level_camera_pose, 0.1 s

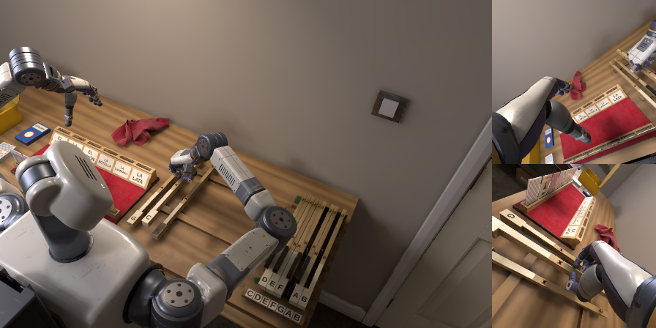R -156 951 890, -2 100 0, -89 -2 46, 1, tips 18 34 106, 18 58 108, 6 43 69, -10 41 61, -21 40 55. L -432 701 906, 0 100 0, -46 0 -89, 96, tips 15 12 123, 21 -106 124, 4 -106 125, -13 -107 122, -28 -104 102. Base. Camera 1031, 4 70 72, 100 -6 0
R461738472498600500411498546001t500500500i500500500m500500500r500500500l500500500 L392675477500600500454500411096t500500500i500500500m500500500r500500500l500500500 B500500500

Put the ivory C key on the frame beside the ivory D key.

R462737472498600500411498546000t500502499i500498499m500500501
